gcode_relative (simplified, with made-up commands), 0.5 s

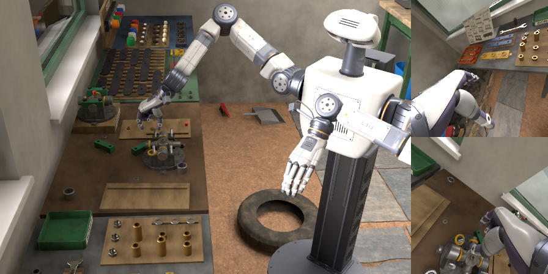R 428 -595 195, -4 -3 -100, 60 -80 -1, 30, tips 15 15 124, 15 78 126, 6 43 74, -10 40 66, -22 39 59. L 476 73 302, 0 0 -100, -100 0 0, 96, tips 15 12 123, 21 -106 124, 4 -106 125, -13 -107 122, -28 -104 102. Base. Camera 1435 559 1085, -64 -56 -52, -66 75 1

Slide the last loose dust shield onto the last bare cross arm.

T1 G91 G1 X-0.8 Y-0.6 Z-17.2 A6.6 B-7.9 C25.6 S30.6
